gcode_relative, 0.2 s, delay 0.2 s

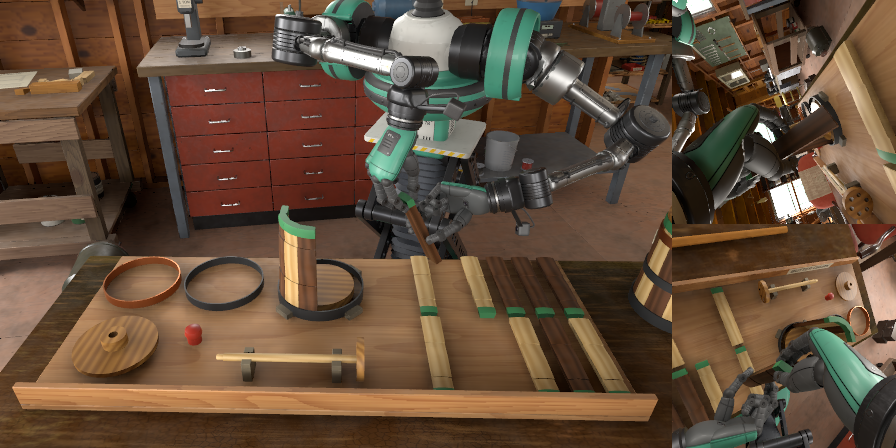R 480 124 1008, -39 22 -89, 77 -45 -45, 10, tips 15 36 125, 21 62 127, 4 61 128, -10 40 66, -21 39 60. L 438 145 921, 79 -47 -39, 51 86 0, 39, tips 15 -20 124, 24 -74 125, 6 -74 125, -10 -40 61, -22 -40 55. Base. Camera 1251 368 1440, -76 -39 -52, -45 90 -1

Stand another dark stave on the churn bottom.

T1 G91 G1 X4.3 Y-24.2 Z-1.6 A-1.9 B-5.1 C6.1 S0.0
T2 G91 G1 X-15.8 Y7.6 Z1.2 A0.6 B7.5 C5.3 S39.4
T2 M100 (ring) 0.2 0.2 1.4
